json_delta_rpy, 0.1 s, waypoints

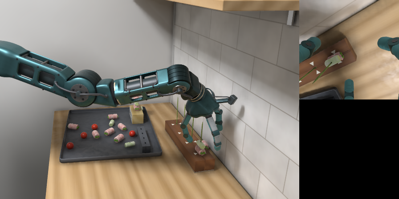R 748 -161 136, 27 0 -96, -83 -51 -24, 102, tips 0 -59 153, 52 30 153, -51 30 153. Base. Camera 355 -980 587, 22 91 -35, 97 -24 1

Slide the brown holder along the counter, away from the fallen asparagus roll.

{"arm": {"position": {"x": -0.4, "y": 0.1, "z": -32.4}, "thumb": {"thumb_x": 0.0, "thumb_y": -0.3, "thumb_z": 0.0}, "index": {"index_x": 0.2, "index_y": 0.4, "index_z": 0.0}, "middle": {"middle_x": -0.6, "middle_y": -0.3, "middle_z": 0.0}}}
